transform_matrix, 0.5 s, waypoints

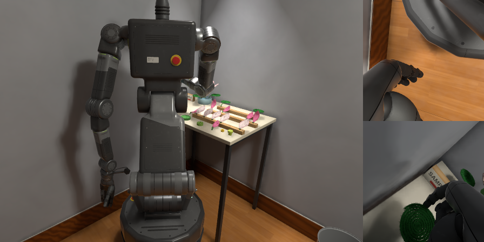R 495 -78 857, 0 1 -100, 86 -51 0, 48, tips 15 3 125, 15 87 125, 7 45 63, -10 42 56, -22 42 51. L -154 289 415, -67 10 -73, -74 -3 67, 96, tips 15 12 123, 21 -106 124, 4 -106 125, -13 -107 122, -28 -104 102. Base. Camera -1094 -2 1256, 93 -8 -36, -8 -100 3
right matrix: 0.512 0.859 0.000 0.495 0.859 -0.512 0.006 -0.078 0.005 -0.003 -1.000 0.857; gripper: 0.048; thumb: 0.015 0.003 0.125; index: 0.015 0.087 0.125; middle: 0.007 0.045 0.063; ring: -0.010 0.042 0.056; little: -0.022 0.042 0.051
left matrix: -0.043 -0.740 -0.671 -0.154 -0.995 -0.030 0.097 0.289 -0.092 0.672 -0.735 0.415; gripper: 0.096; thumb: 0.015 0.012 0.123; index: 0.021 -0.106 0.124; middle: 0.004 -0.106 0.125; ring: -0.013 -0.107 0.122; little: -0.028 -0.104 0.102
base: 0.000 0.000 0.000

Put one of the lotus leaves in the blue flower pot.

right matrix: 0.513 0.858 0.001 0.495 0.858 -0.513 0.006 -0.077 0.006 -0.003 -1.000 0.848; gripper: 0.033; thumb: 0.016 0.015 0.125; index: 0.016 0.075 0.125
left matrix: -0.043 -0.740 -0.671 -0.154 -0.995 -0.031 0.098 0.289 -0.094 0.672 -0.735 0.415
